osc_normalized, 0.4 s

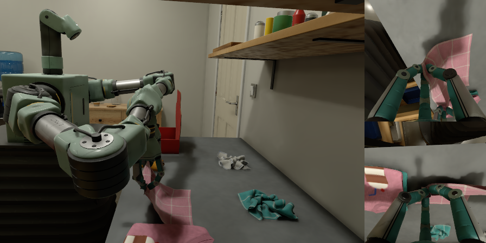R 349 -221 112, 1 0 -100, 53 84 0, 7, tips 0 1 144, 12 10 145, -14 9 144. L 349 -43 112, 0 1 -100, 98 17 0, 0, tips 0 9 148, 5 -4 148, -5 -5 148. Base. Camera 386 -898 443, 10 98 -20, 100 -9 4

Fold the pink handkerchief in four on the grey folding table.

[-0.097, -0.001, -0.051, 0.000, 0.000, 0.000, 1.00, 0.000, 0.000, 0.000, 0.000, 0.000, 0.000, 0.000, 0.000, 0.000, -0.098, -0.001, -0.046, 0.000, 0.000, 0.000, 0.74, 0.000, 0.000, 0.000, 0.000, 0.000, 0.000, 0.000, 0.000, 0.000, 0.000, 0.000, 0.000]
